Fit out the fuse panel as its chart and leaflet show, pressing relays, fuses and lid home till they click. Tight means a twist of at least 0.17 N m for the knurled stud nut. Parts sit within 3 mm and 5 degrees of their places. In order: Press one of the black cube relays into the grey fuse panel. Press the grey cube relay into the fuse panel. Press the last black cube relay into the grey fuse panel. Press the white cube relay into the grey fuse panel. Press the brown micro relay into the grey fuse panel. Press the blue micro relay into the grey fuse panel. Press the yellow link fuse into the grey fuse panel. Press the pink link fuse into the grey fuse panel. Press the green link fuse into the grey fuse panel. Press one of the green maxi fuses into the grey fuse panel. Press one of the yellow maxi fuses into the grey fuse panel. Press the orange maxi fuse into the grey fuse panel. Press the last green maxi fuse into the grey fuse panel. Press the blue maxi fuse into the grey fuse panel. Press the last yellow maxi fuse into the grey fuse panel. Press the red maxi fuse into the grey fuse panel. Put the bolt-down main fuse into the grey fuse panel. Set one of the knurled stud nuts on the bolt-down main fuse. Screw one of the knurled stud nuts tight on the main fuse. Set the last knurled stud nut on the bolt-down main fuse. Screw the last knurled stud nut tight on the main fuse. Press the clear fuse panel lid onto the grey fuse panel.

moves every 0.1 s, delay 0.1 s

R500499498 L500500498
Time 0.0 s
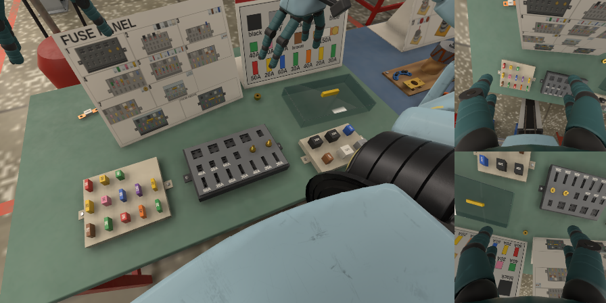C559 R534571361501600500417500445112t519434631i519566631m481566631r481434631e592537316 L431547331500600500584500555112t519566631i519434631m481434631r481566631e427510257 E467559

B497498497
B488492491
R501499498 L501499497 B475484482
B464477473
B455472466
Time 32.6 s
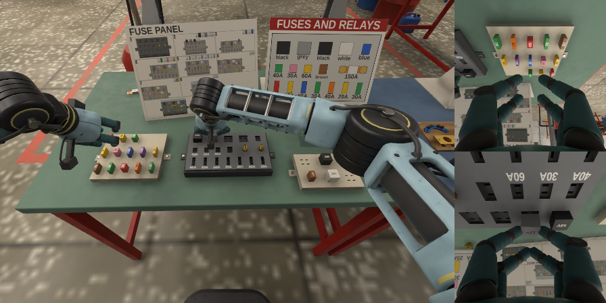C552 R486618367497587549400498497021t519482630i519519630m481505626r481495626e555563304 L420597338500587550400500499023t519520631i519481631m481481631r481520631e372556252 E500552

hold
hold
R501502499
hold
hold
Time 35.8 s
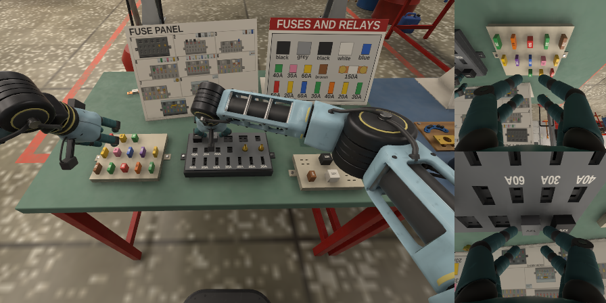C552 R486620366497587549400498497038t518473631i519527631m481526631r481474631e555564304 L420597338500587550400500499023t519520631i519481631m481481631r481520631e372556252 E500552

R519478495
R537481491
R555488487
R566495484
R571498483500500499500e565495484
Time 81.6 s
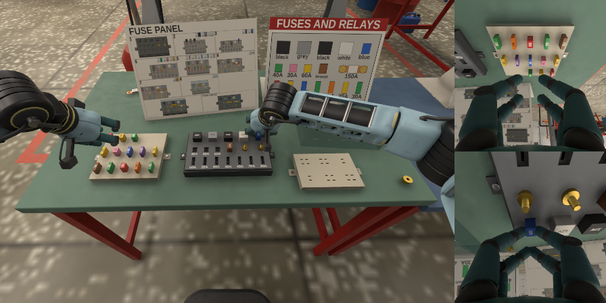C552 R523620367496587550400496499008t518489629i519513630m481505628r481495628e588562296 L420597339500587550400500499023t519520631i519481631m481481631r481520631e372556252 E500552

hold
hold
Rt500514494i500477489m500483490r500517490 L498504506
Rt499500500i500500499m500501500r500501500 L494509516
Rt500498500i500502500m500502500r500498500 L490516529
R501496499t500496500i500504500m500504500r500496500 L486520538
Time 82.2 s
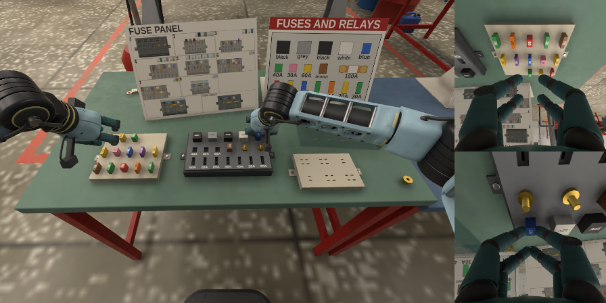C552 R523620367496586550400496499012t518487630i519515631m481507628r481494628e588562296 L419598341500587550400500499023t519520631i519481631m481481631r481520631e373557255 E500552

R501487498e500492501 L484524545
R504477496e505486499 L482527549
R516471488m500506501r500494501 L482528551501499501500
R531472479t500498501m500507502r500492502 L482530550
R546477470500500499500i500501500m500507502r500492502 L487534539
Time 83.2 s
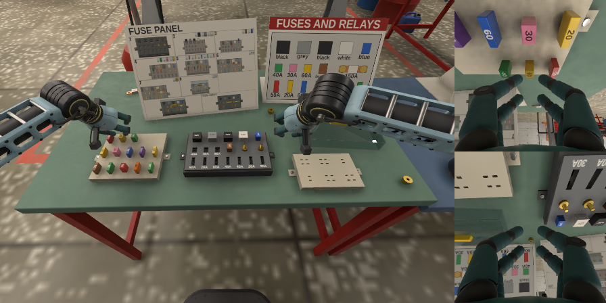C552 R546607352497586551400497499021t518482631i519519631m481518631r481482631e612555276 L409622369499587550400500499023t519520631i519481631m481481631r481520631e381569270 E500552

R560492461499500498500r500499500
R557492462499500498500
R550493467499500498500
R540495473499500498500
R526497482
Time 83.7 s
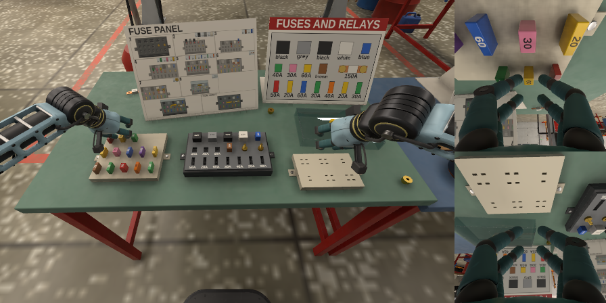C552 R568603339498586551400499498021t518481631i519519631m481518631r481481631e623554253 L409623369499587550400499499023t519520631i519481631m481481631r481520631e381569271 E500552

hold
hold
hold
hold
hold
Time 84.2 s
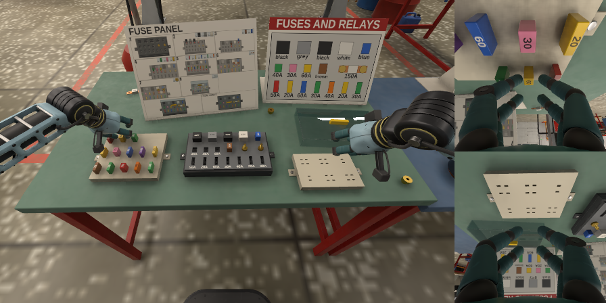C552 R573603335499587550400500498021t518481631i519519631m481518631r481481631e624553249 L409624369499587550400499499023t519520631i519481631m481481631r481520631e382569271 E500552

Lt500495500i500504500m500504500r500495500
hold
Lt500495500i500504500m500504500r500495500
Lt500495500i500504500m500504500r500495500
Lt500495500i500504500m500504500r500495500
Lt500495500i500504500m500504500r500495500
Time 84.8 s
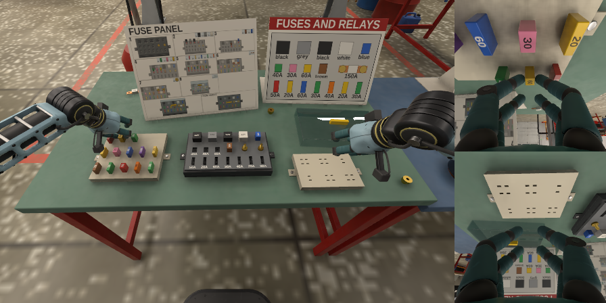C552 R573603335499587550400500498021t518481631i519519631m481518631r481481631e624553250 L409624369499587550400499499012t519514631i519485631m481485631r481514631e381569271 E500552

Lt500501500i500499500m500504500r500495500
Lt500501499m500504500r500495500
Lm500504500r500495500
Lm500504500r500495500
Lm500504500
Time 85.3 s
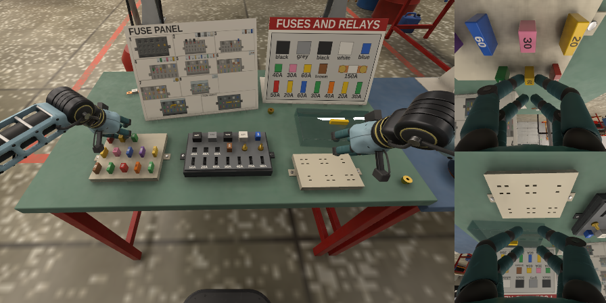C552 R573603335499587550400500498021t518481631i519519631m481518631r481481631e624553250 L409624369499587550400499499013t519513631i519484631m481491631r481507631e381569271 E500552

Lt500501500m500504500
Lt500490496i500517493m500515492r500484491
Lt500479490i500532482m500530480r500469479
Lt500472483i500540471m500538468r500461466
Lt500474484i500539472r500462467
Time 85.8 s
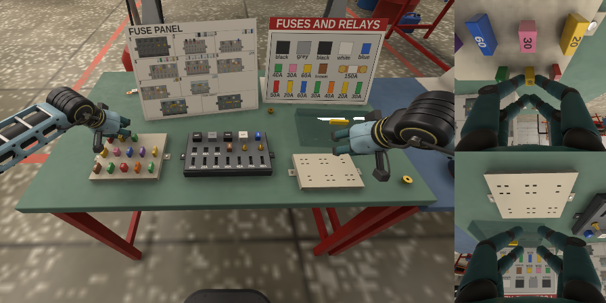C552 R573603335499587550400500498021t518481631i519519631m481518631r481481631e624553250 L409624369499587550400499499008t519511630i519487630m481494630r481504631e381569271 E500552

L500493499
L500482499t500475485
L504469498
L511458497e499486504
L526461494500500499500
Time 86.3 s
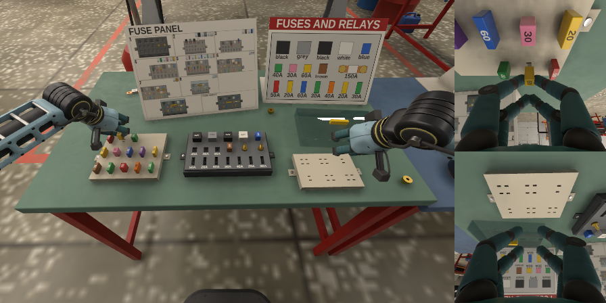C552 R573603335499587550400500498021t518481631i519519631m481518631r481481631e624553249 L410618369499587550400499499007t519510629i519487630m481495630r481504630e381567271 E500552

L544472492
L559487489
L567495488500501499500
L569498487
L570499487500501498500
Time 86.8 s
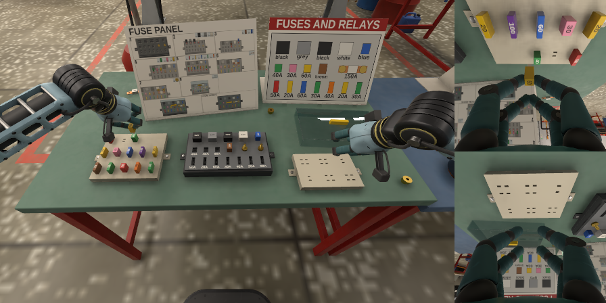C552 R573603335499587550400500499021t518481631i519519631m481518631r481481631e624553250 L429609366499587550400500499007t519510629i519487630m481495630r481504630e385567277 E500552

L570499486
L571499486500501498500e530507528
L570499486500501498500e534505529
L570499487500501498500
L570499487500501498500
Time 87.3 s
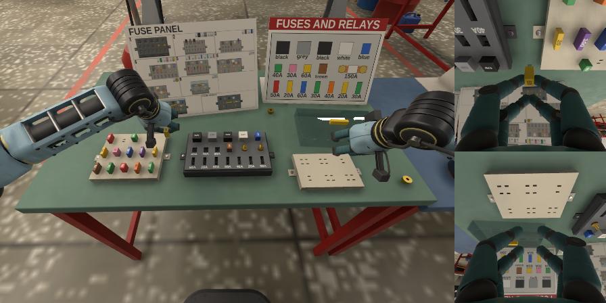C552 R573603335499587550400500499021t518481631i519519631m481518631r481481631e624553250 L457609361502587550400502500007t519510629i519487630m481495630r481504630e397570288 E500552

L570500487500501498500
L567502487
L562507488500501498500
L548513490
L529520493
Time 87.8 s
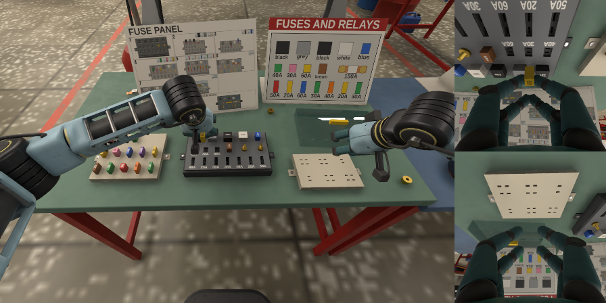C552 R573603335499587550400500499021t518481631i519519631m481518631r481481631e623553249 L483611357504587550400504501007t519510629i519487630m481495630r481504630e414574297 E500552

L513520496
hold
L500506498
hold
hold
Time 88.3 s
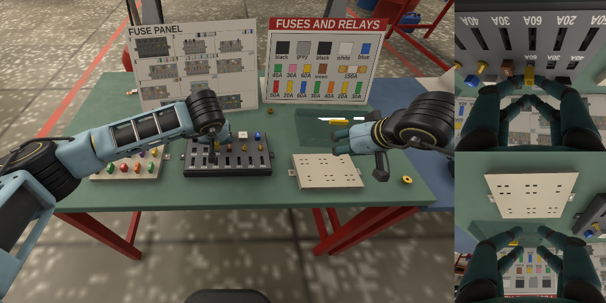C552 R573603335499587550400500498021t518481631i519519631m481518631r481481631e623553249 L489616356505587550400505501007t519510629i519487630m481495630r481504630e417576297 E500552

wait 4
L498499499
hold
hold
hold
L499502501499499503500
L500504502499498505500
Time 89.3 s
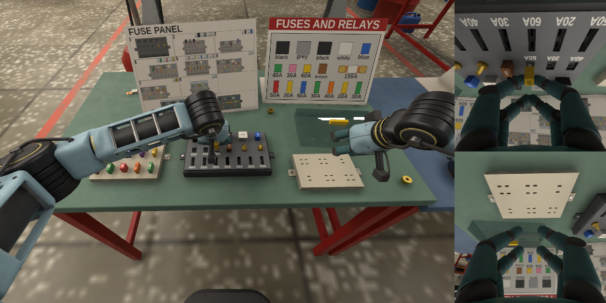C552 R573603335499587550400500498021t518481631i519519631m481518631r481481631e623553249 L489616356505587550400505501007t519510629i519487630m481495630r481504630e417576297 E500552

L500506502t500476486i500539471
L500507500
L499508499
L499509499
L499507499
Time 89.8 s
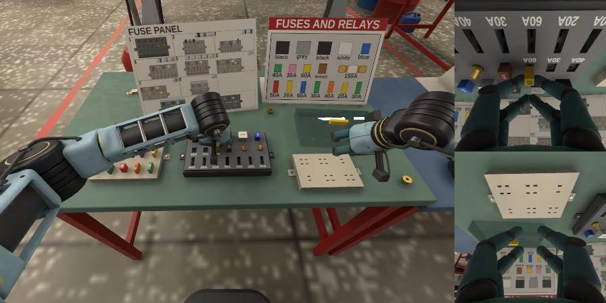C552 R573603335499587550400500499021t518481631i519519631m481518631r481481631e623553249 L489619356500587549400500499007t519510629i519487630m481495630r481504630e419577297 E500552

hold
hold
hold
L499504499
L499506499
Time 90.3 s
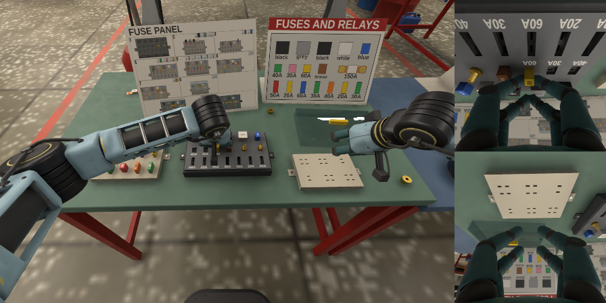C552 R573603335499587550400500498021t518481631i519519631m481518631r481481631e623553250 L489620357500587549400500499007t518510629i519487630m481495630r481504630e419577298 E500552

L499509499
L499511499
L499512499
L499512500
L499511500t500475485i500539472
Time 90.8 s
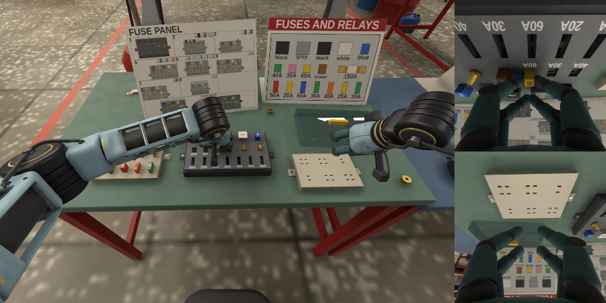C552 R573603336499587550400500498021t518481631i519519631m481518631r481481631e623553250 L489622357500587549400501499007t518510629i519487630m481494630r481504630e419578298 E500552

L499510500
L499507500
L499503500
L499500500
L499498500
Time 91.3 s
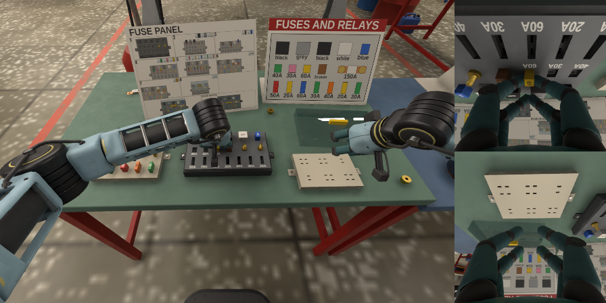C552 R573603336499587550400500498021t518481631i519519631m481518631r481481631e623553251 L489621357500587550400501499007t518510629i519487630m481494630r481503630e419578298 E500552

L499497500e500495502
hold
hold
hold
hold
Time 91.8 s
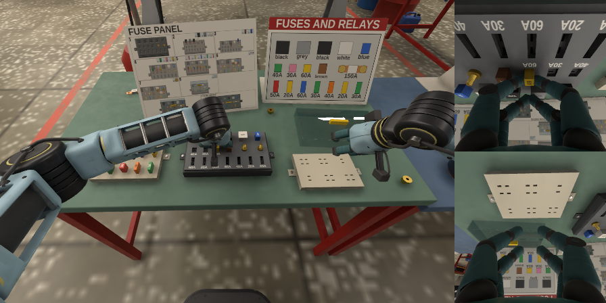C552 R573603335499587550400500498021t518481631i519519631m481518631r481481631e623553249 L489621356500587549400500499007t518510629i519487630m481494630r481504630e419576297 E500552

L499498499t500487494i500522489m500521488r500479487
Lt499500500i500501500m500499500r500499500
Lt500502500i500498500m500498500r500502500
Lt500504500i500496500m500496500r500503500
Li500498499
hold
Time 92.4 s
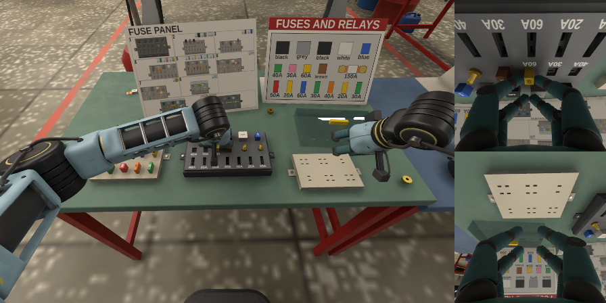C552 R573603335499587550400500498021t518481631i519519631m481518631r481481631e623553249 L489621357500587549400500499015t518514629i519483630m481490631r481507631e419576298 E500552

Lt500499500i500501500m500494500r500508500
Lt500500501r500509500
Lt500501501m500495500
hold
L499496499
L499489499
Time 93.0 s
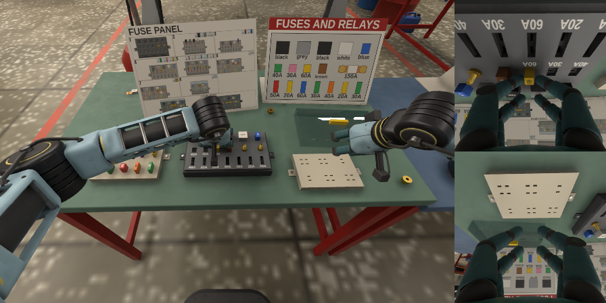C552 R573603335499587550400500498021t518481631i519519631m481518631r481481631e623553249 L489621356500587549400500499015t518515630i519484631m481484631r481516631e419576298 E500552

L499486499
L499489499
hold
Lt500501500
L499499499
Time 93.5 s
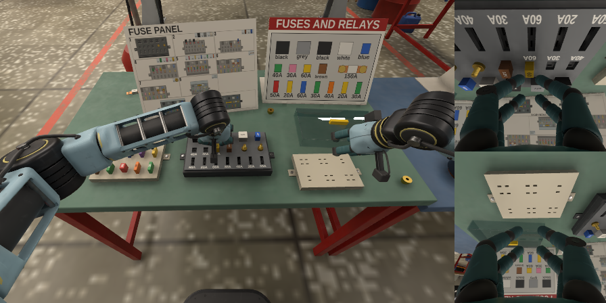C552 R573603335499587550400500498021t518481631i519519631m481518631r481481631e623553249 L489617356500587549400500499016t518516630i519484631m481484631r481516631e419575298 E500552

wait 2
L499499498501499501500t500497500i500504500m500504500r500496500
hold
Lt500497500i500504500
L499500498t500497500i500504500m500504500r500496500
Lt500497500i500504500m500504500r500496500
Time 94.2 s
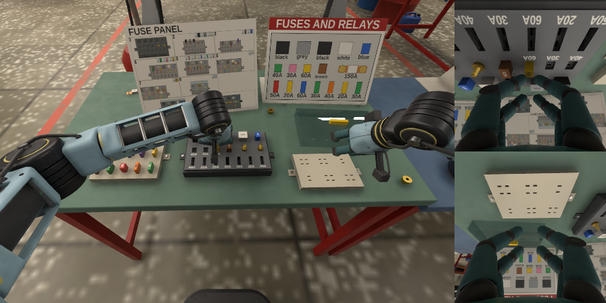C552 R573603335499587550400500498021t518481631i519519631m481518631r481481631e623553249 L489617356499587550400499498008t518513630i519488631m481488631r481512631e419575298 E500552

Lt500497500i500504500r500496500
L499503499t500497500i500504500m500504500r500496500
L499506499t500497500i500504500m500504500r500496500
L499509499t500497500i500502500r500496500
L498511499t500497500i500498500m500504500
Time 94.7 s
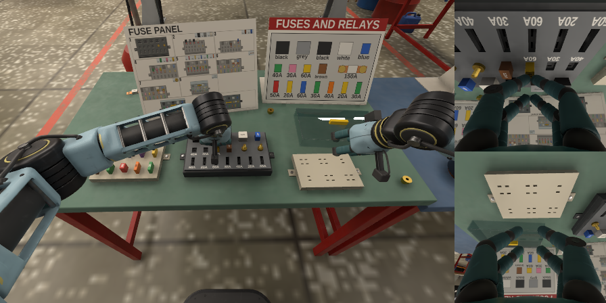C552 R573603335499587550400500498021t518481631i519519631m481518631r481481631e623553250 L489618356499587550400500498000t518508631i519493630m481493631r481507631e419575298 E500552

L497512500t500496501i500498501m500503500r500497500
L497512500t501501500i500499500m500501499r500499499
Lt501491495i500516493m500517491r500483491
Lt501481488i500530481m500531478r500468478
L498506499t500474483i500538471m500539468r500461467
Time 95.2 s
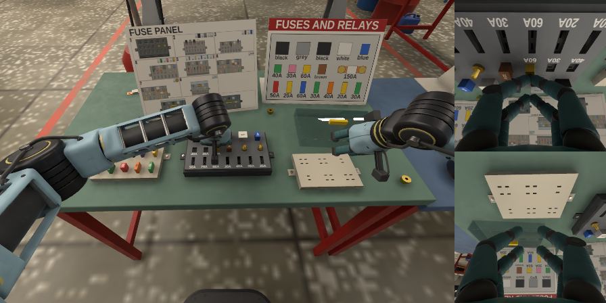C552 R573603336499587550400500498021t518481631i519519631m481518631r481481631e623553251 L489618357499587550400500498000t518507630i519493629m481495630r481505631e419576299 E500552

L498500499r500462468
L498494499
L498489499
L498488499
hold
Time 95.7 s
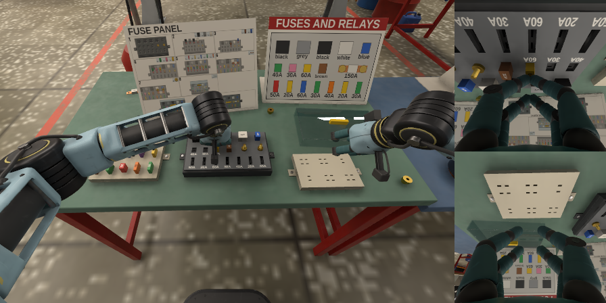C552 R573603335499587550400500498021t518481631i519519631m481518631r481481631e623553249 L489617356499587549400500498000t518506629i519493630m481495630r481505630e419575298 E500552

hold
hold
Lt500477485i500536472m500535472r500465471
Lt500482490i500529481m500528480r500471480
Lt500488494i500522488m500521488r500479488
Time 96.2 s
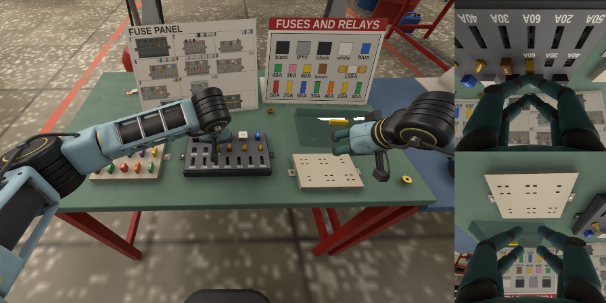C552 R573603335499587550400500498021t518481631i519519631m481518631r481481631e623553249 L489615356499587550400500498000t518506629i519493630m481495630r481505630e419574298 E500552

Lt500489495i500519490m500519489r500481489
L499499498
hold
L499502499
L499506499
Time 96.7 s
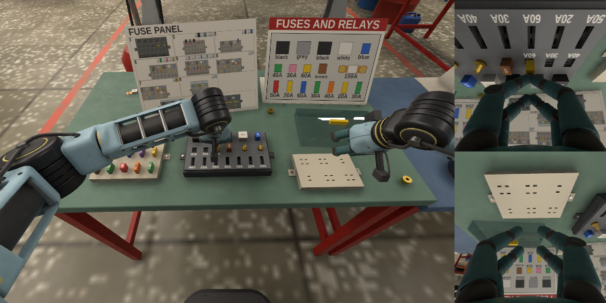C552 R573603335499587550400500498021t518481631i519519631m481518631r481481631e623553249 L489615356499587550400499498000t518507630i519493630m481495630r481505631e419574298 E500552

L499515499
L498522499t500487493i500521488m500521487r500478487
L498523499t501485492i500525485m500525484r500475484
L497521499t501482490i500528482m500528481r500471480
Lt501479487i500531478m500532476r500468476
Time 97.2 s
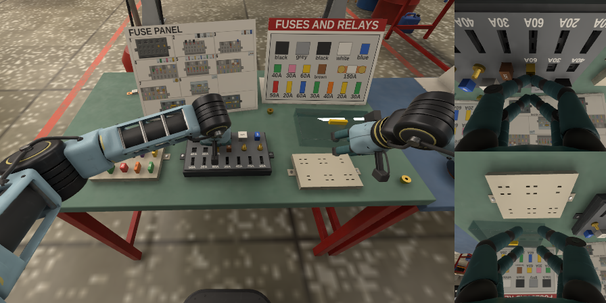C552 R573603336499587550400500498021t518481631i519519631m481518631r481481631e623553251 L489618357499586550400500498000t518507630i519494630m481495630r481505631e419576299 E500552

L497516500t501477485i500534474m500535472r500465472
L497509500t501474483i500537470m500537468r500462468
L497501500
L497495499m500537469
L497489499
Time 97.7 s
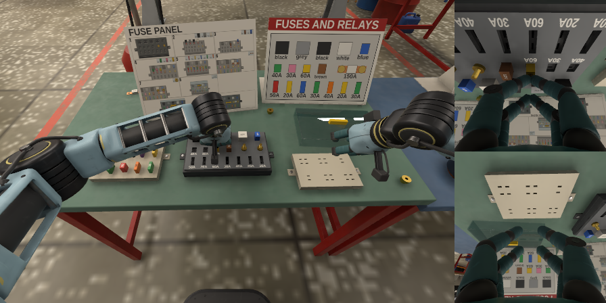C552 R573603336499587550400500498021t518481631i519519631m481518631r481481631e623553250 L489618356499587549400500498000t518507630i519494630m481495630r481505630e419576298 E500552

hold
L498489499
hold
L499493498
hold
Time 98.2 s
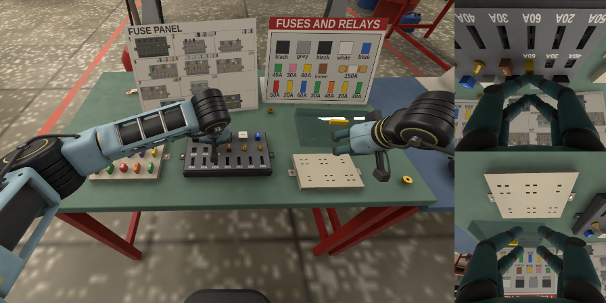C552 R573603335499587550400500498021t518481631i519519631m481518631r481481631e623553249 L488615356499587550400500498000t519506629i519493630m481495630r481505630e419575298 E500552

Lt499480488i500533477m500532477r500468476
Lt499485492i500526484m500524484r500475483
Lt500490495i500519490m500518490r500481489
L500500499
Lm500519489
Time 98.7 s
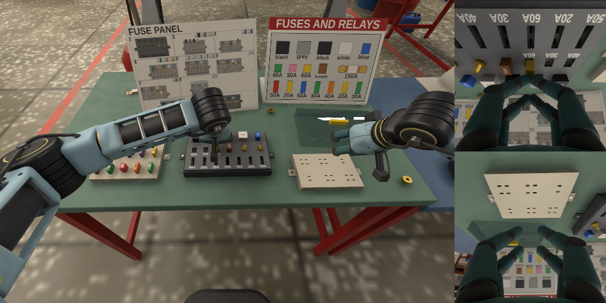C552 R573603335499587550400500498021t518481631i519519631m481518631r481481631e623553249 L489615356499587550400499498000t519506629i519493630m481495630r481505631e419575298 E500552

hold
hold
Lm500519489r500481489
Lt500495497i500512493m500512493r500488493
Lt500505500i500499498m500498498r500503498
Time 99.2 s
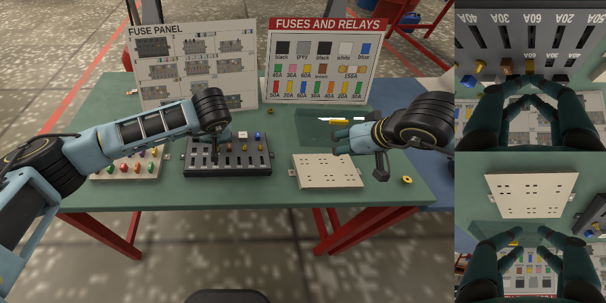C552 R573603335499587550400500498021t518481631i519519631m481518631r481481631e623553249 L489615356499587550400499498000t519506629i519493630m481495630r481505631e419575298 E500552

Lt500512502i500489501m500488501r500513501
Lt500512502i500487502m500487501r500513501
L499499499
hold
L499500499t500501500
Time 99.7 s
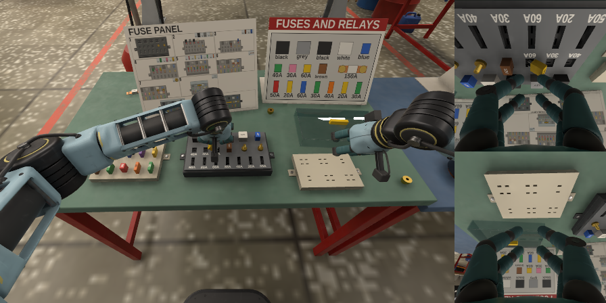C552 R573603335499587550400500498021t518481631i519519631m481518631r481481631e623553249 L489615356499587550400499498021t519519631i519482631m481482631r481518631e419575298 E500552

L498507499
L497513499
L497513499
hold
hold
